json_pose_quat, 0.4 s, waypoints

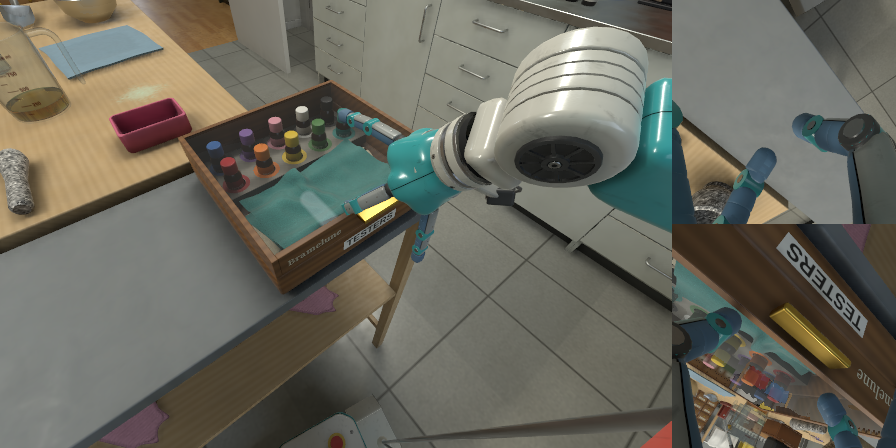R 361 -196 962, 60 17 -78, -23 97 3, 71, tips 0 -43 124, 96 0 108, 0 42 123, -96 0 108. L 314 210 1159, 0 0 -100, -96 -28 0, 20, tips 0 17 123, 90 0 114, 0 -16 123, -96 0 108. Base. Head -26 52. Camera 144 -33 1230, 56 -27 -78, -44 -90 0
{"right": {"position": [0.361, -0.196, 0.962], "rotation": [0.328, -0.102, 0.938, 0.052], "gripper": 0.071, "thumb": [0.000, -0.043, 0.124], "index": [0.096, 0.000, 0.108], "middle": [0.000, 0.042, 0.123], "ring": [-0.096, 0.000, 0.108]}, "left": {"position": [0.314, 0.210, 1.159], "rotation": [0.001, -0.800, 0.599, -0.002], "gripper": 0.020, "thumb": [0.000, 0.017, 0.123], "index": [0.090, 0.000, 0.114], "middle": [0.000, -0.016, 0.123], "ring": [-0.096, 0.000, 0.108]}, "base": [0.000, 0.000, 0.000], "head": [-0.451, 0.901]}

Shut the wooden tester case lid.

{"right": {"position": [0.359, -0.198, 0.978], "rotation": [0.332, -0.099, 0.937, 0.049], "gripper": 0.108, "thumb": [0.000, -0.062, 0.124], "index": [0.097, 0.000, 0.108], "middle": [0.000, 0.061, 0.123]}, "left": {"position": [0.312, 0.212, 1.160], "gripper": 0.063, "thumb": [0.000, 0.041, 0.123], "index": [0.094, 0.000, 0.110], "middle": [0.000, -0.042, 0.123]}, "head": [-0.450, 0.899]}
